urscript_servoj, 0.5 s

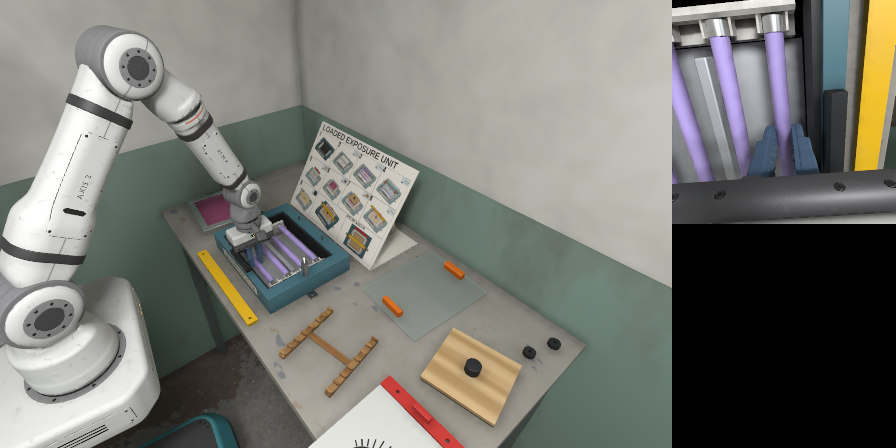R joints -23 35 122 0 22 -74, 465 171 36, 0 0 -100, -99 -11 0, 15. Torso joints 531. Base. Camera 273 -589 735, 40 68 -61, 86 -52 -1
servoj([-0.3986, 0.6156, 2.1325, 0.0051, 0.3905, -1.2902])
rq_move(221)
set_torso([0.531])
set_base([0.000, 0.000, 0.0000])

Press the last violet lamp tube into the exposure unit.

servoj([-0.3979, 0.6457, 2.1234, -0.0014, 0.3743, -1.2846])
rq_move(255)
